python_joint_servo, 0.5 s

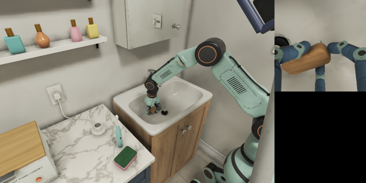R joints -17 34 92 -16 41 -14, 516 131 785, 9 -10 -99, 74 67 0, 34, tips 0 -27 146, 19 11 145, -23 13 145. Torso joints 171. Camera -80 689 1487, 67 -49 -55, -61 -79 -3
arm.servo_j([-0.294, 0.589, 1.607, -0.276, 0.722, -0.241])
arm.gripper.move(0.034)
arm.move_thumb(0.000, -0.027, 0.146)
arm.move_index(0.019, 0.011, 0.145)
arm.move_middle(-0.023, 0.013, 0.145)
torso.move(0.171)

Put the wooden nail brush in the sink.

arm.servo_j([-0.296, 0.691, 1.607, -0.319, 0.637, -0.182])
arm.gripper.move(0.020)
arm.move_thumb(0.000, -0.015, 0.141)
arm.move_index(0.015, 0.007, 0.143)
arm.move_middle(-0.012, -0.001, 0.138)
